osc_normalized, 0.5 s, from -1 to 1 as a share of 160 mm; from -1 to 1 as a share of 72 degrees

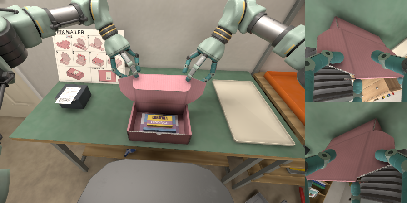R 558 -119 215, -22 44 -87, -88 -48 -2, 74, tips 0 -46 147, 38 22 146, -39 22 146. L 559 119 217, -23 -45 -87, 88 -48 2, 57, tips 0 37 145, 28 -16 144, -37 -17 145. Base. Head 4 46. Camera 106 5 534, 69 5 -72, 7 -100 0

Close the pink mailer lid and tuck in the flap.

[-0.126, -0.020, -0.057, 0.087, 0.130, -0.219, 0.01, 0.000, -0.024, 0.008, 0.064, 0.039, 0.016, -0.054, 0.032, 0.016, -0.131, 0.023, -0.058, -0.090, 0.129, 0.219, 0.00, 0.000, 0.070, 0.019, 0.114, -0.072, 0.028, -0.104, -0.074, 0.038, 0.000, 0.000, 0.000, 0.000, 0.000]
